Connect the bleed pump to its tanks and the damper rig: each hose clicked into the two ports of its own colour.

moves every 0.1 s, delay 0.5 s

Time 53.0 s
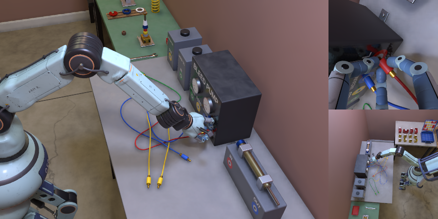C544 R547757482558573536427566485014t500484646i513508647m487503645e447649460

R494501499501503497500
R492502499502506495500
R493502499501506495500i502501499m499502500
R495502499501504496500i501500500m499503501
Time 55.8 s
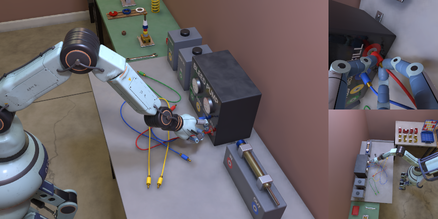C544 R542758481566568532431572492006t500480646i507503644m496503643e445646460

R502501500500500500500i488492493m510476490
R502501500m509473488
Rm510473485
Rt500502500m510475483
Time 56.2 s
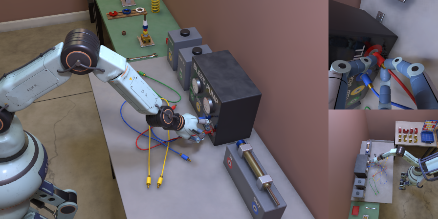C544 R543758481566568532430571492009t500479647i508505645m497507643e446647461

Rt500505499i487498493m511476481
Rt500508498m510479482
R508499501t500510496m510481483
R510497501501500498500t500512495m511483484
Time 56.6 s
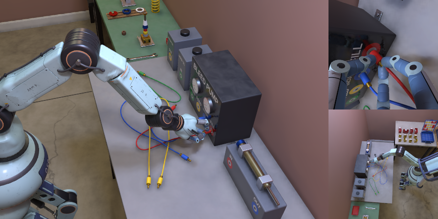C544 R542758481565569532430571492007t500477647i509499645m498501643e446647461

R512496501t500513494m512484483
R514497502501500498500t500512494m514484484
R515498504t500509496m516483484
R516498504
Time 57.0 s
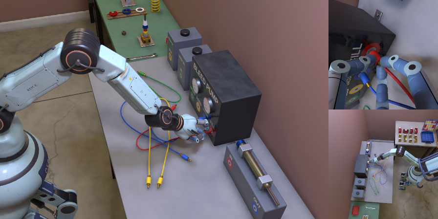C544 R542758481565569532430571492007t500477647i509498644m498499642e445647461

R518499505
R518500506t500489505m502494502
R519500506t500481506m502489502
R520500507t500478506m504482499
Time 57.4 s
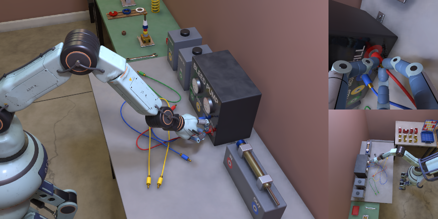C544 R543757481566567533431572492003t500484644i508503645m497503641e446647460

R520501507t500497501m502474498
Rt500505499m503473496
Rt500510497m506472493
Rt500508497m509471488
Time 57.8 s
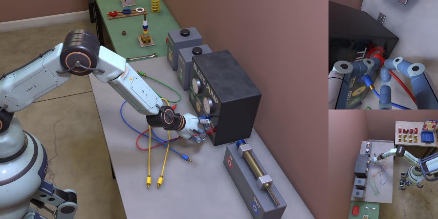C544 R544757481566567532431572492009t500481646i508506645m499508641e446648460

Rt500501500m510470485
R518501504t500498501i508505500m490490499
R513501502i510507500m478505503
R507501500i511507500m475504503
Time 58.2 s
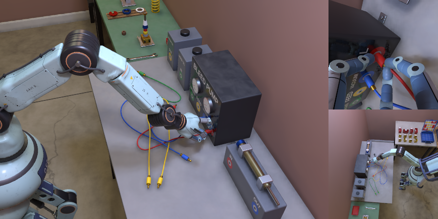C544 R545757481566568532430571492014t500477648i510506646m500510644e446648461

R500502499i507503501m475501505
R494500500i501500501m478498505
R490495498500502500500i498498501m498497501
R490488497500504502500m507497500
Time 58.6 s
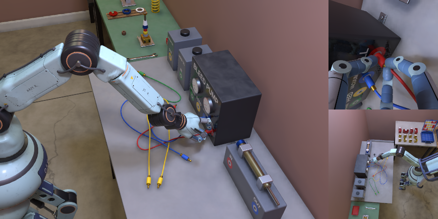C544 R546757481566568532430571492014t500480647i511508645m499512642e446648461

R488486497500508505500m509497500
R487484496500513507500m506499500
R486484495500516508500
R485486494500517508500
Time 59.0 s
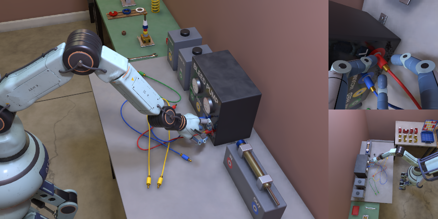C544 R545757481567567533431572493033t500480647i520512647m473513647e446647460

R486489493500517508500
R487492493500517507500
R488494493500518507500
R488496492500518506500
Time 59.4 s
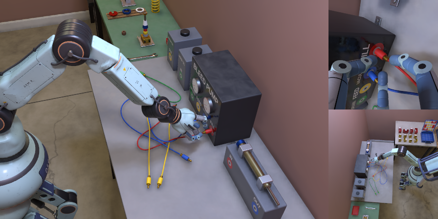C544 R539750479566572523426567503026t500480647i518510647m481510647e440640462

R488498491500518506500
R490498491499518505500
R490498491499519505500
R490499491499518504500
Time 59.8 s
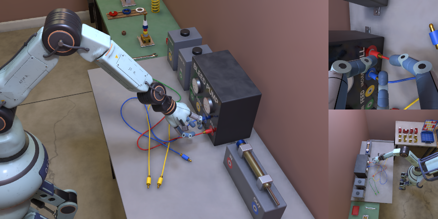C544 R534746476561579507422559523025t500480647i518510647m482510647e434634465

R490500491499518504500
R491500491498519504500
R491501491498519504500
R492501491498518503500
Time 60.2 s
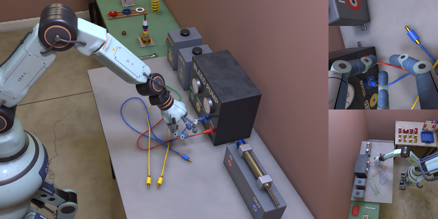C544 R529745471555583490427553544025t500480647i518510647m482510647e431631467

R492501491498518503500
R492500491497519502500
R492501491497519502500
R492502491497518502500
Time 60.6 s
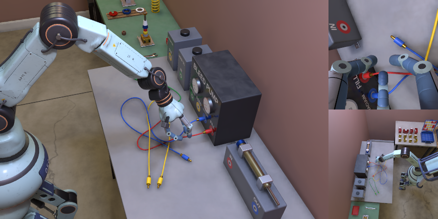C544 R524744467545586474439550561025t500480647i518510647m482510647e431632469

R492502490497518502500
R492502490496519501500
R492502491496519501500
R491503491495518501500
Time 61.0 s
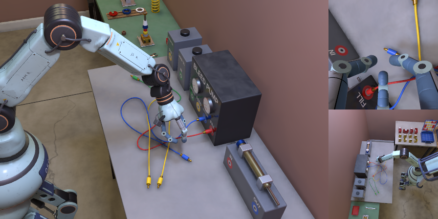C544 R520745462533586460457551574025t500480647i518510647m482510647e433634471

R492503490495518501500
R492504489495518501500
R492504489494518501500
R492506489494518500500
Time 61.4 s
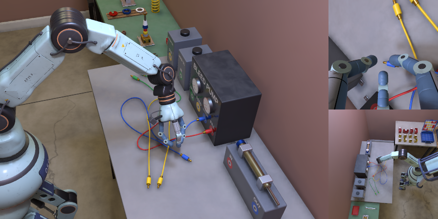C544 R516745458519584449478554581025t500480647i518510647m482510647e436637473

R492508489494517500500
R493511489494516501500
R495514491494515502500
R498516493495511502500
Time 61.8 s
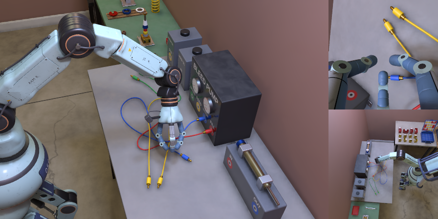C544 R512747453503580440499560580025t500480647i518510647m482510647e441643474

R499515496497506501500
R499511498499502501500
R499506499
hold
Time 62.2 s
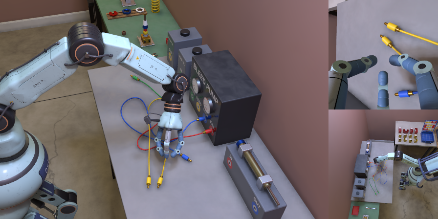C544 R508750448486574434518567572025t500480647i518510647m482510647e446650474

hold
R498501495
R496504489500499500500
R493507481500498500500
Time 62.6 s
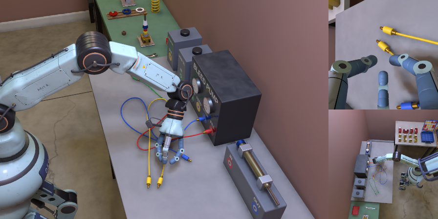C544 R507756447479571433522570568025t500480647i518510647m482510647e451658474

R490509476
R490513477500499501500
R493516482500499501500
R496517489
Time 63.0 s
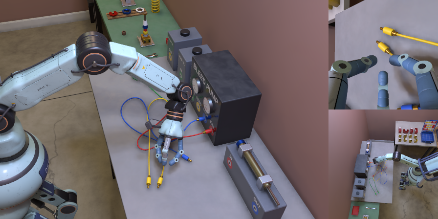C544 R506756445480571433521570568025t500480647i518510647m482510647e451658474

R498516496
R500511499
R501507500
hold
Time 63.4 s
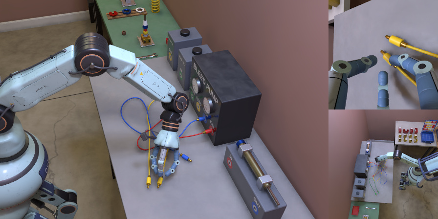C544 R503761436480571432519570568025t500480647i518510647m482510647e451656470

Rm500501500
Ri500503500
Rm500503501
Rt500503500i491497501m510496501
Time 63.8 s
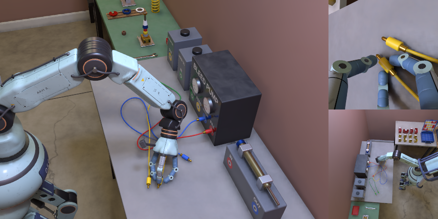C544 R502767434481571432519571568024t500480647i518509647m483510647e452659469

Ri479490491m520490491
Ri481491491m518491491
Ri484495491m516496491
Ri484499493m516500493
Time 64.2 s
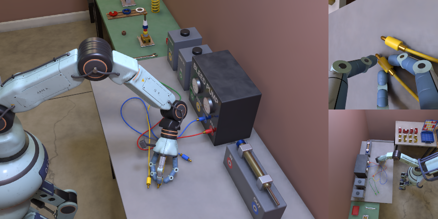C544 R502767434481571432519570568023t500480647i518508646m483508646e453660469

Rt500502499
hold
hold
hold
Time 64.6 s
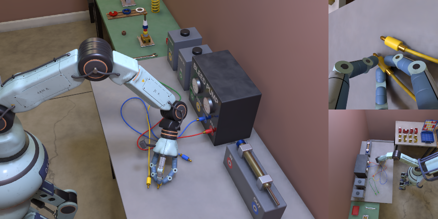C544 R502768434481571432519570568014t500482647i513502646m487502646e453660469

hold
R499493500500500499500
R499484500500499499500
R499475502499493499500
R499469505498487499500
R499472511498483500500
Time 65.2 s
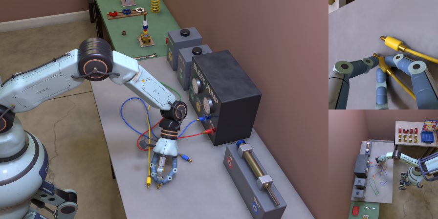C544 R502767434481571432519570568014t500483646i513503646m487503646e453660469

R501478517497481501500
R502486521497481502500
R501491523497482502500
R501494523498482502500
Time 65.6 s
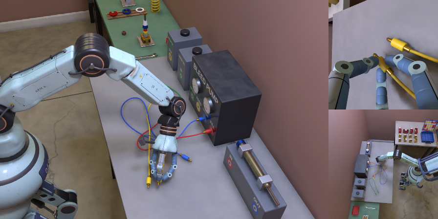C544 R502761434485571431517571569014t500483646i513503646m487503646e450654469

R502496522498482503500
R502498522498481503500
R502498522497481503500
R501498522498481503500
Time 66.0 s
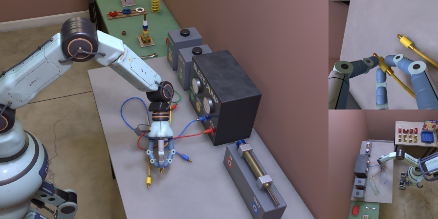C544 R503751441503568427498573568014t500483646i513503646m487503646e442644473

R501499521498482503500
R502499521498482502500
R502500521498481503500
R502500521498481503500
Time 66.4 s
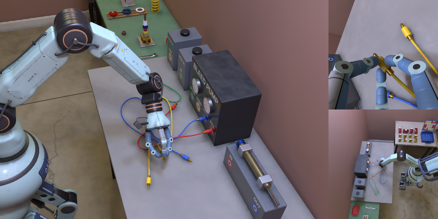C544 R504749451521566428476575562014t500483646i513503646m487503646e437640477

R502500521497482503500
R502500522497482503500
R502501522498481503500
R503500522498481503500
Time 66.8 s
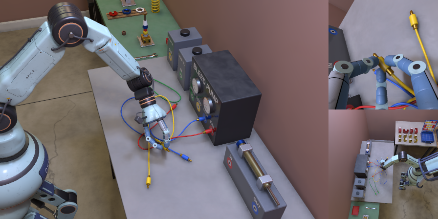C544 R506749460537565434457575550014t500483646i513503646m487503646e434637480

R503500523498481503500
R503501523498481502500
R503501523497481502500
R504501524497481503500
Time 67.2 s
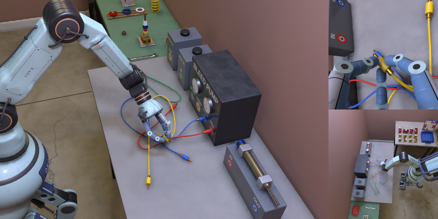C544 R507749470551565444442574533014t500483646i514503646m487503646e431635482

R504501525497482503500
R505502526497482502500
R506502527497481501500
R507502528497481501500
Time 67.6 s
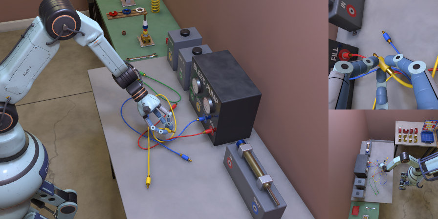C544 R509749480562566458432572512014t500483646i514503646m487503646e428633483

R509503529497481502500
R514505531497481501500
R519507531497482500500
R524510525498487499500
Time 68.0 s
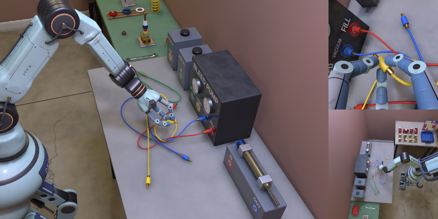C544 R511750492570567473429570489014t500483646i514503646m487504646e427633484

R527512518499492498500
R522511511500496498500
R514506505
hold
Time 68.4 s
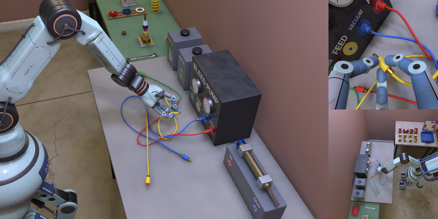C544 R515751505573567490434567466014t500483646i514503646m487504646e429635486

R502500500t500499501
hold
Rt500499501
R501500500
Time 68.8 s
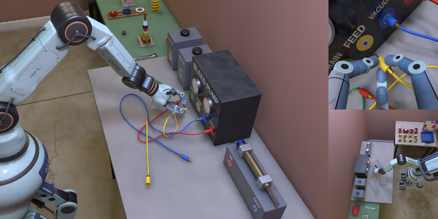C544 R526756513575566498440567456013t500483646i514503646m488504646e435642488

R507500503500502501500
R513500506499503503500t500501499
R513500506
R511499505500501501500
R508499503
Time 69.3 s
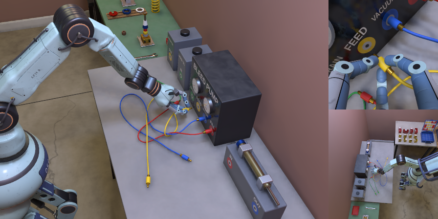C544 R527757514576566499441567456014t500482647i514503646m487504646e436643489

R507500502
R507500502
R507500502498500500500
R506499503492500498500
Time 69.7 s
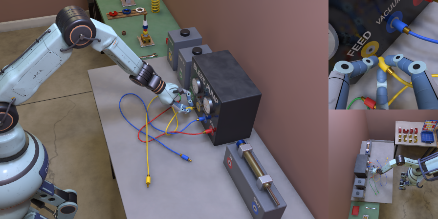C544 R531757515574568496438565457014t500483647i514503646m488504646e437645490

R506500504486500495500
R506501505483500494500t500498501
R505502505483500495500t500497501
R504501504489500497500t500495501m515495492
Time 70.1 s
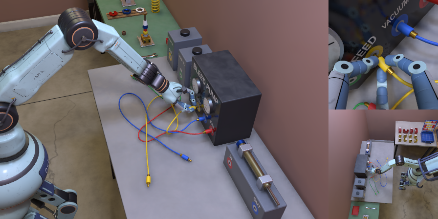C544 R535757516573568496437565458014t500483646i514504647m488504646e439647490

R503500502t500495501
R503499500506500502500t500497501i483495492
R504499500514500505500t500498501
R505498498518500505500t500501500
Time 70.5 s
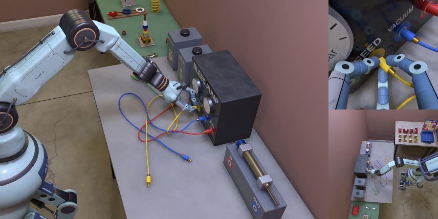C544 R536756517577562485441561447014t500484646i514505647m488506646e439651495

R505496498518500505500t500501500m514497493
R505495498513501504500t500498500
R506496499t500495501
Rt500490501m514497493
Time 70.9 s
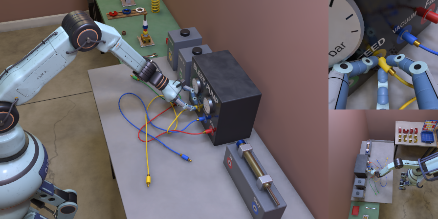C544 R536757517578560481441558443015t500482646i514506647m488505646e439652496

Rt500485502
R506499499501501503500t500488502i487496495m510498495
R505499499t500497501i495499498m504500498
R503499499t500502500i501501500m499501500
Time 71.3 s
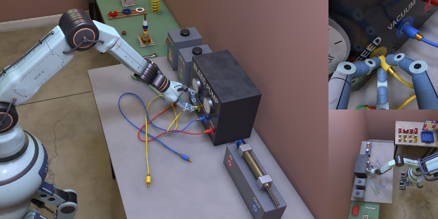C544 R536757517575566495439565455011t500487646i515505647m489504645e439648491

R501500498t500499500i503502500m498502500
R499501497t500495500i504502499m496503500
R498501497
R498500497
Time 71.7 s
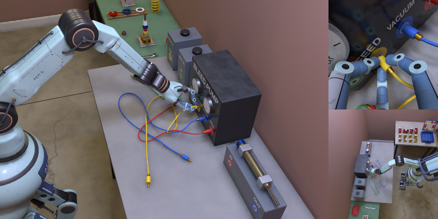C544 R536757517575566497440567456013t500484646i515504647m489504646e439648491

R495500496500500499500t500497500i501501500
R492501496501498497500
R492501497501498497500t500499501i499502500m499502500
R494501498501498498500i498502500m498502501
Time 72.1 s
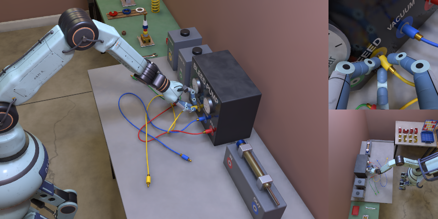C544 R535756517574567496439566456017t500485645i519506647m487506646e439647490

Ri498502500
Rm499501501
Rt500499500i499501500
R500500500m500501500
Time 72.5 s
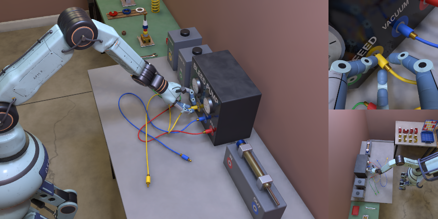C544 R533756516575566497440567456023t500481645i520507647m484507646e438646490

Rt500499500i491496500m509496500
Ri483490495m516491495
hold
Ri490494495
hold
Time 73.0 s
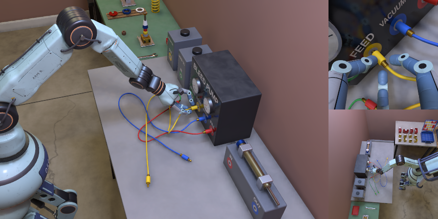C544 R532757515577564499442569456024t500480646i518510647m483509647e438645489

hold
hold
hold
hold
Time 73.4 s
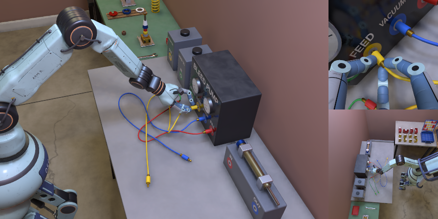C544 R532757515577564499442569456010t500479646i509504645m492503645e438645489

hold
R503500501
R506500502
R508500503m507497496
R509500503i489495494
R510500503i483491489m511494493
R511500503i479487485m517490489
R511500504m521486485
R512500504
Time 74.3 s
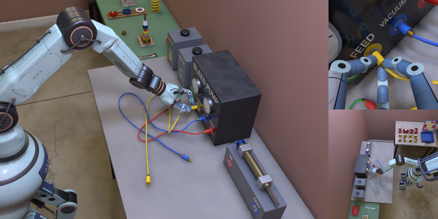C544 R533757515577564499442569456010t500480646i508504645m492504645e438646489

R511499504
R513499505
hold
hold
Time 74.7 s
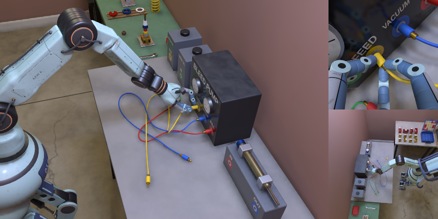C544 R534756516576565499442568456010t500480646i507506645m492505645e439647490

hold
R507499502i512504502m488505502
R502499501i514505502m486506502
R497500499i516505502m484506502
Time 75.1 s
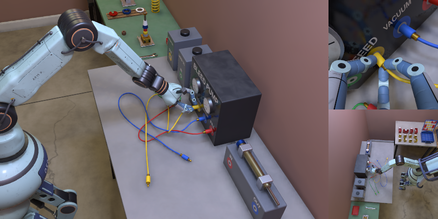C544 R535757516576565499441568456010t500480646i507506645m493506645e439648490

R491501497i509503501m491503501
R489495496i499500500m500499500
R488489496501501500500m504498500
R483481492503506500500
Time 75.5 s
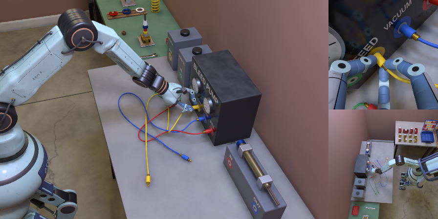C544 R535757516576565499441568456012t500480646i508507645m492507645e439647490

R477476487506512499500i498499500
R476479482507516500500
R478486477507517500500
R481493476506518500500
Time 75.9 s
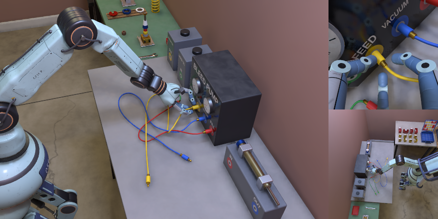C544 R533756515577564500442569456031t500479646i522512647m478512647e438645489

R483496476505518501500
R485498477505518501500
R486499477505518500500
R487499477505519499500
